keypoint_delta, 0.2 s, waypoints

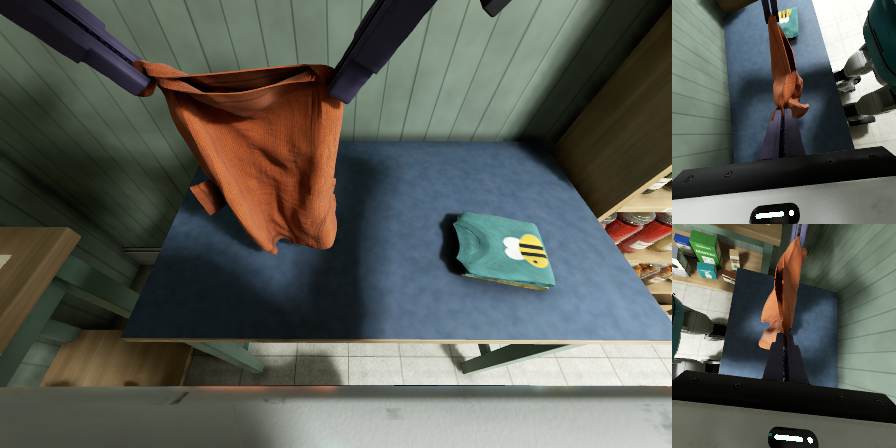R 9 125 259, -52 83 19, 5 -19 98, 3. L -201 122 270, 53 84 14, -5 19 -98, 3. Base. Head 0 54. Camera 480, 0 81 58, 100 0 0

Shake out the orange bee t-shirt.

R508482506496497506495498497 L504482502504496509503497500
